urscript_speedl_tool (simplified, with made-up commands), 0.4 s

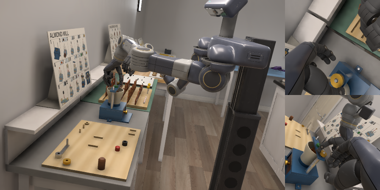R -31 333 1506, -27 85 -45, -39 -53 -75, 20, tips 15 30 124, 21 64 125, 4 64 125, -12 65 122, -28 67 109. L -104 381 1410, 25 96 -14, 84 -28 -46, 61, tips 15 -9 124, 24 -85 125, 6 -85 126, -10 -40 66, -21 -39 59. Base. Camera 549, 4 29 96, 99 -13 0

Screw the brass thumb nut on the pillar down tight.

right: speedl(in_tool([0.000, 0.001, 0.000, 0.00, 0.00, 0.00]), a=5)
right: rq_move(203)
right: set_thumb([0.000, 0.000, 0.000])
right: set_index([0.000, 0.000, 0.000])
right: set_middle([0.000, 0.000, 0.000])
right: set_ring([0.000, 0.000, 0.000])
right: set_little([0.000, 0.000, 0.000])
left: speedl(in_tool([0.001, 0.039, -0.012, 0.55, 0.15, -1.01]), a=5)
left: rq_move(133)
left: set_thumb([0.001, -0.015, -0.001])
left: set_index([-0.001, 0.008, 0.000])
left: set_middle([0.000, 0.007, -0.003])
left: set_ring([0.000, 0.000, -0.005])
left: set_little([0.001, 0.000, -0.003])
set_base([0.000, 0.000, 0.000])
